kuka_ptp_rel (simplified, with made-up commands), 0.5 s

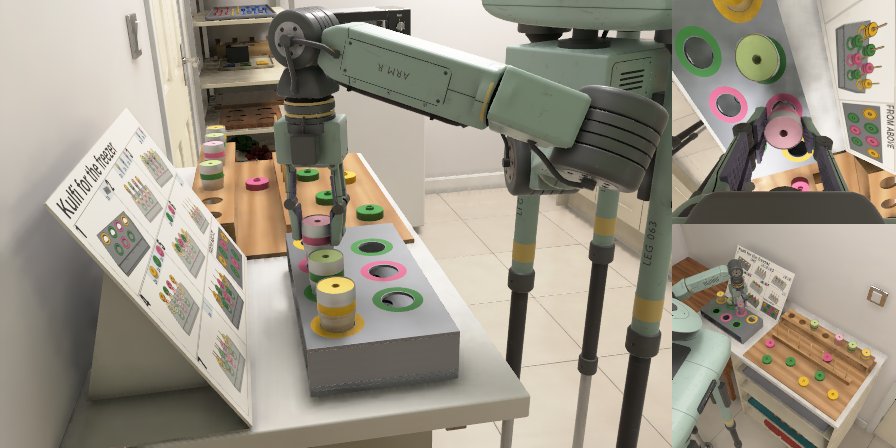R joints -58 108 67 109 65 105 73, 642 -6 980, 0 0 -100, 75 -66 -1, 42. Torso joints 577. Base. Camera 998 686 1296, -45 -81 -37, -86 50 -4

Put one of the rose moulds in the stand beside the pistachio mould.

PTP_REL {A1 -0.24, A2 -1.11, A3 1.25, A4 1.45, A5 1.22, A6 -1.17, A7 -0.38}
GRIP(38.5)
